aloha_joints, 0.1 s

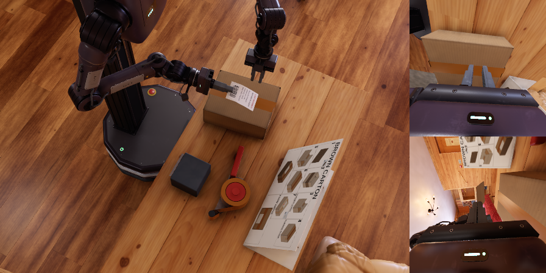R joints -19 20 -52 113 51 -1 -89, 437 -62 218, 99 7 -10, -10 -1 -99, 0. L joints 79 26 -96 84 -68 -3 60, 508 49 174, 1 -21 -98, 100 7 0, 20. Torso joints 844. Base. Camera 665 -877 1624, -16 39 -91, 93 38 0
[1.384, 0.453, -1.669, 1.458, -1.191, -0.044, 1.048, 0.18, -0.325, 0.345, -0.903, 1.964, 0.882, -0.013, -1.553, 0.00, 0.844, 0.000, 0.000, 0.000]

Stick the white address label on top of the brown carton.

[1.384, 0.453, -1.669, 1.458, -1.191, -0.044, 1.048, 0.18, -0.326, 0.345, -0.898, 1.972, 0.878, -0.042, -1.558, 0.00, 0.844, 0.000, 0.000, 0.000]
